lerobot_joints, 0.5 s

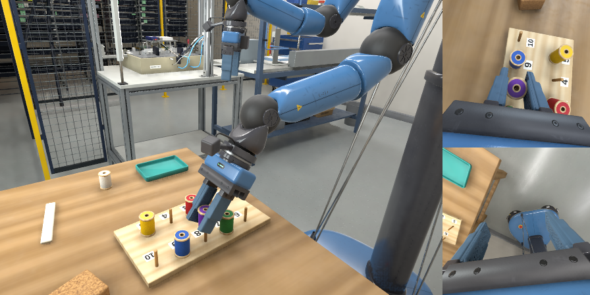R joints -34 29 80 0 -105 -146, 520 84 251, 4 3 -100, 0 -100 -3, 94. L joints 41 8 70 -9 -42 -164, 454 569 66, 36 46 -81, 79 -62 1, 29. Torso joints 845. Camera 315 986 409, 22 -89 -41, -97 -26 3
{"right_j1.pos": -34.3, "right_j2.pos": 28.8, "right_j3.pos": 79.5, "right_j4.pos": 0.0, "right_j5.pos": -105.3, "right_j6.pos": -145.8, "right_grip.pos": 100, "left_j1.pos": 40.6, "left_j2.pos": 7.6, "left_j3.pos": 69.6, "left_j4.pos": -9.4, "left_j5.pos": -42.4, "left_j6.pos": -163.6, "left_grip.pos": 30, "t1.pos": 845.0}

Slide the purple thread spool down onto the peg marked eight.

{"right_j1.pos": -34.3, "right_j2.pos": 28.8, "right_j3.pos": 79.5, "right_j4.pos": 0.0, "right_j5.pos": -105.3, "right_j6.pos": -145.8, "right_grip.pos": 100, "left_j1.pos": 40.6, "left_j2.pos": 8.2, "left_j3.pos": 66.8, "left_j4.pos": -9.8, "left_j5.pos": -40.3, "left_j6.pos": -163.1, "left_grip.pos": 0, "t1.pos": 845.0}
